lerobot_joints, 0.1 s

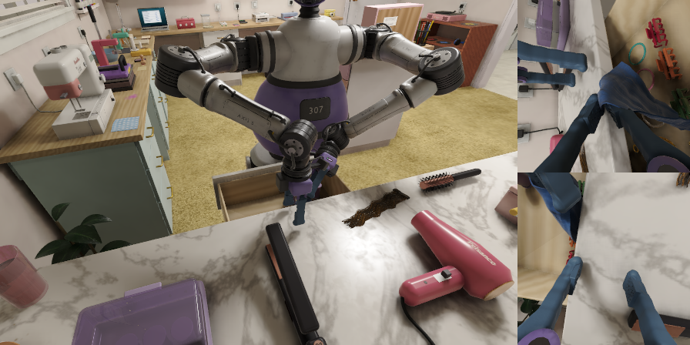R joints 100 34 -116 91 99 -70 -40, 527 -203 204, 0 0 -100, 100 5 0, 57. L joints 90 1 -128 105 -4 -53 -122, 458 -131 183, 64 -64 -43, -62 -10 -77, 1. Torso joints 130. Camera 971 -383 694, -78 16 -61, 23 97 -3
{"right_j1.pos": 100.2, "right_j2.pos": 34.4, "right_j3.pos": -116.1, "right_j4.pos": 90.8, "right_j5.pos": 98.7, "right_j6.pos": -69.8, "right_j7.pos": -40.0, "right_grip.pos": 57, "left_j1.pos": 90.1, "left_j2.pos": 1.5, "left_j3.pos": -127.8, "left_j4.pos": 104.8, "left_j5.pos": -4.0, "left_j6.pos": -53.3, "left_j7.pos": -121.8, "left_grip.pos": 1, "t1.pos": 130.2}

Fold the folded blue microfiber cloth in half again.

{"right_j1.pos": 100.3, "right_j2.pos": 34.3, "right_j3.pos": -115.9, "right_j4.pos": 90.7, "right_j5.pos": 98.9, "right_j6.pos": -70.0, "right_j7.pos": -40.0, "right_grip.pos": 57, "left_j1.pos": 90.1, "left_j2.pos": 1.5, "left_j3.pos": -127.8, "left_j4.pos": 104.8, "left_j5.pos": -4.0, "left_j6.pos": -53.3, "left_j7.pos": -121.8, "left_grip.pos": 3, "t1.pos": 130.2}
